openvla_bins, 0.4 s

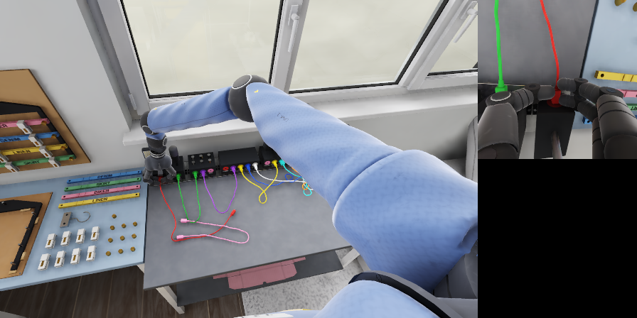R -376 109 1106, -18 72 67, -94 7 -33, 3, tips 0 -15 158, 15 9 160, -15 12 161. Base. Head -16 49. Camera 962, 4 -66 -75

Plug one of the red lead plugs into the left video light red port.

127 127 128 128 128 128 10 128 108 137 128 147 135 128 147 135 128 128 128 128 128
